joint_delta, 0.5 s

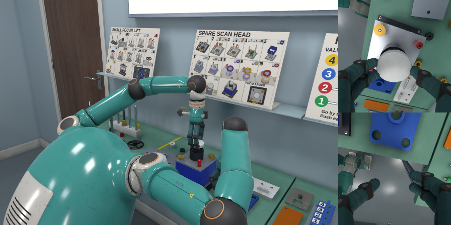R joints 131 140 -71 136 -60 105 -76, 266 -417 123, 1 0 -100, 26 -96 0, 48, tips 0 -33 145, 12 32 147, -12 32 146. L joints 156 15 -75 65 -64 96 103, 400 -201 194, 2 -6 -100, 96 27 1, 50, tips 0 34 145, 12 -34 146, -12 -32 146. Torso joints 277. Base. Camera -379 -715 651, 71 61 -34, 65 -76 0

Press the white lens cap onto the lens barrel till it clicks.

R500500500500500500500501t500500500m500500500 L487521501550487464522485t500487497i500512498m500511498 B500500500
